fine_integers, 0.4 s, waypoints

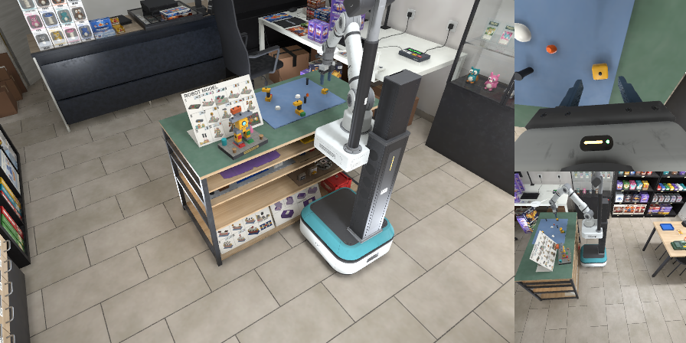R 584 -226 97, 0 0 -100, 24 -97 0, 66. Base. Camera -994 1189 1120, 66 -36 -65, -51 -86 -4
58364,-22613,9697,31189,3720,37,6631,0,0,0

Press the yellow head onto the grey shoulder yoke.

58300,-22579,2262,31185,3852,2,5631,23,3,0
